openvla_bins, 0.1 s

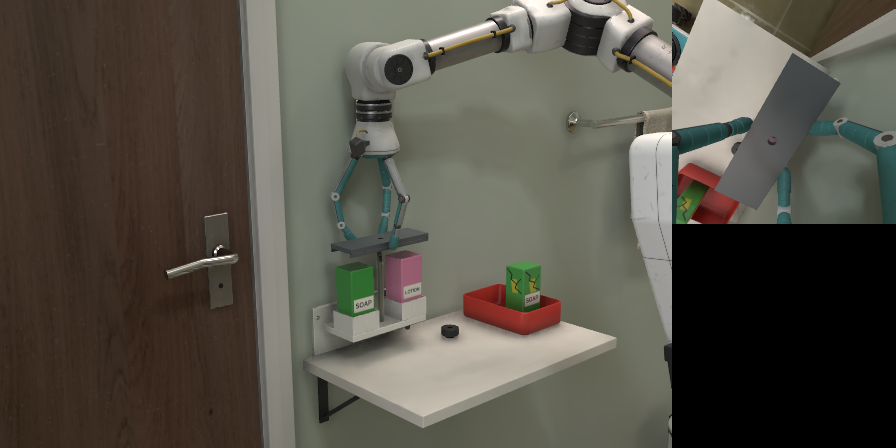R 67 24 1456, 2 97 24, -62 -18 77, 64, tips 0 -45 199, 31 18 199, -30 17 199. Camera 1351, -3 -97 -22

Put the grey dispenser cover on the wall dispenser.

127 130 128 128 127 128 71 128 128 128 128 128 128 128 128 128
